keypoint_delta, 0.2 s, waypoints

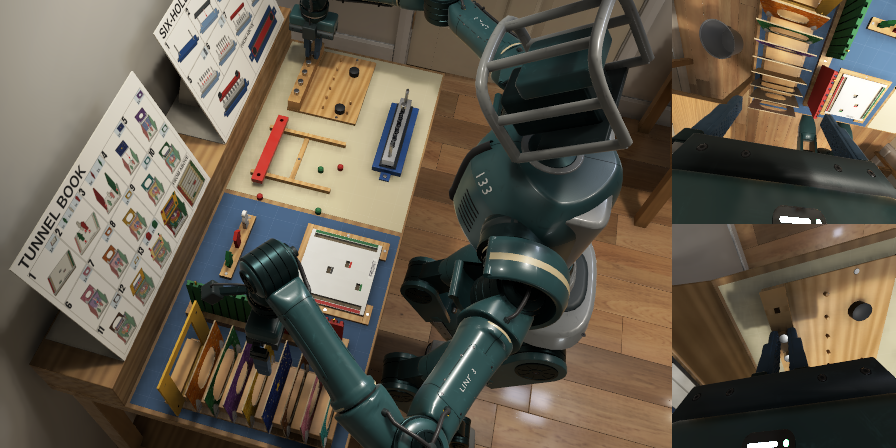R -11 1215 1292, -2 100 -1, 96 1 -27, 12. L -54 984 426, 1 100 0, 26 0 97, 110. Base. Camera 2067, 3 84 54, 100 -4 0

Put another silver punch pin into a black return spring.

R500479500512500497488500503 L500500500 B500500500
